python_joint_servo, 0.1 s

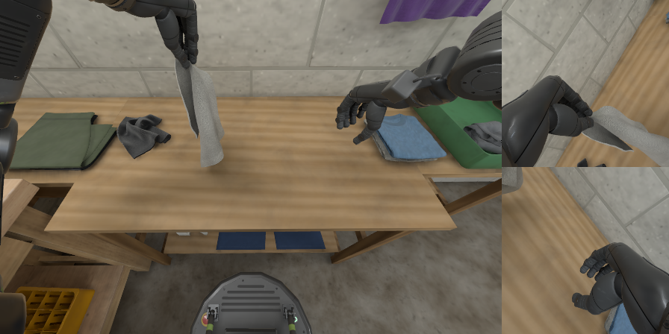R joints 102 66 -71 125 -100 79 -140, 452 -223 983, 0 0 -100, 94 34 0, 36, tips 15 21 125, 21 72 125, 4 72 125, -13 72 121, -27 74 109. L joints 99 37 -49 108 68 -93 31, 523 119 1104, 23 1 -97, -85 49 -20, 1, tips 12 -37 125, 17 -54 126, 2 -52 126, -13 -47 121, -28 -49 109. Torso joints 196. Base. Head 0 46. Camera 144 -1 1270, 59 0 -81, 0 -100 0
right.servo_j([1.780, 1.150, -1.242, 2.174, -1.737, 1.374, -2.446])
right.gripper.move(0.036)
right.move_thumb(0.015, 0.021, 0.125)
right.move_index(0.021, 0.072, 0.125)
right.move_middle(0.004, 0.072, 0.125)
right.move_ring(-0.013, 0.072, 0.121)
right.move_little(-0.027, 0.074, 0.109)
left.servo_j([1.723, 0.641, -0.862, 1.889, 1.180, -1.631, 0.534])
left.gripper.move(0.001)
left.move_thumb(0.012, -0.037, 0.125)
left.move_index(0.017, -0.054, 0.126)
left.move_middle(0.002, -0.052, 0.126)
left.move_ring(-0.013, -0.047, 0.121)
left.move_little(-0.028, -0.049, 0.109)
torso.move(0.196)
base.move(0.000, 0.000, 0.000)
head.move(0.001, 0.799)

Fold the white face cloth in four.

right.move_ring(-0.012, 0.072, 0.121)
left.servo_j([1.740, 0.599, -0.883, 1.876, 1.139, -1.638, 0.567])
left.gripper.move(0.000)
left.move_thumb(0.018, -0.070, 0.111)
left.move_index(0.020, -0.035, 0.118)
left.move_middle(0.005, -0.042, 0.121)
head.move(-0.002, 0.798)
